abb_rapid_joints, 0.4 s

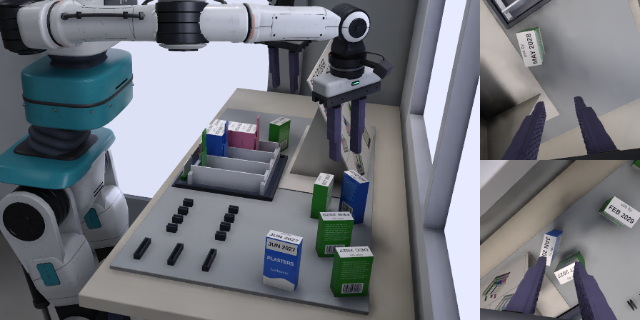R joints 98 14 -102 45 -76 80 80, 650 -139 169, 10 10 -99, -76 -63 -14, 41. L joints 99 47 -97 101 83 -95 -62, 493 278 164, 10 22 -97, -90 44 1, 44. Torso joints 389. Base. Camera 584 -1228 632, -12 90 -42, 99 15 5
T_ROB_R: MoveAbsJ [97.9,14.1,-102.2,45.2,-75.6,80.2,80.4], vmax, fine, tool0;
T_ROB_R: g_MoveTo 41.4;
T_ROB_L: MoveAbsJ [98.6,46.6,-97.4,101.4,83.2,-94.7,-62.1], vmax, fine, tool0;
T_ROB_L: g_MoveTo 43.8;
Set_torso [389.0];
Set_base [0.0,0.0,0.0];

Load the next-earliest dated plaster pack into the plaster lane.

T_ROB_R: MoveAbsJ [96.6,7.1,-102.3,33.1,-75.7,80.6,81.4], vmax, fine, tool0;
T_ROB_L: MoveAbsJ [98.6,46.6,-97.4,101.3,83.2,-94.7,-62.2], vmax, fine, tool0;
Set_base [-0.1,0.0,0.0];
